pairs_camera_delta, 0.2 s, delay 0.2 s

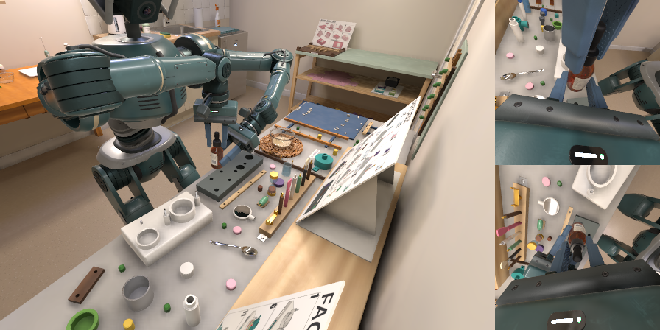R -87 -64 730, -5 80 59, -100 -6 -1, 31. L -84 -20 766, -68 70 -21, -65 -46 61, 35. Base. Camera 605, 4 -81 -59

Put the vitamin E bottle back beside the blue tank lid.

R: position x=+0 y=+0 z=+0 rotation rx=+0.5 ry=-7.8 rz=-5.9 | L: position x=+0 y=+0 z=+0 grip=-35 | base forward=+0 left=+0 turn_left=+0.0
